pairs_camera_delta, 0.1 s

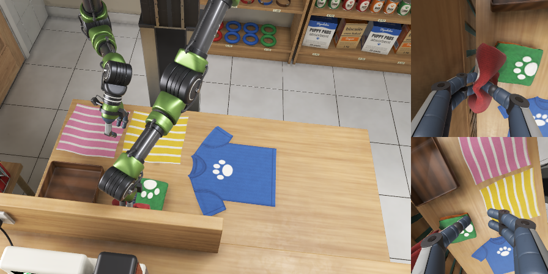R -318 -29 1359, -3 55 83, 40 -76 52, 29, tips 0 -24 146, 12 22 147, -12 22 147. L -242 227 1227, -7 68 73, 18 -71 68, 1, tips 0 9 143, 12 -11 145, -12 -8 144. Base. Camera 1356, 4 -56 -83

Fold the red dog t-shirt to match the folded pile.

R: position x=+0 y=+0 z=+0 grip=-1 thumb thumb_x=+0 thumb_y=+0 thumb_z=+0 index index_x=+0 index_y=+0 index_z=+0 middle middle_x=+0 middle_y=+0 middle_z=+0 | L: position x=+1 y=+1 z=+12 rotation rx=-2.2 ry=-0.4 rz=+0.2 grip=-1 thumb thumb_x=+0 thumb_y=-10 thumb_z=-4 index index_x=+0 index_y=+10 index_z=-4 middle middle_x=+0 middle_y=+7 middle_z=-3 | base forward=+0 left=+0 turn_left=+0.0
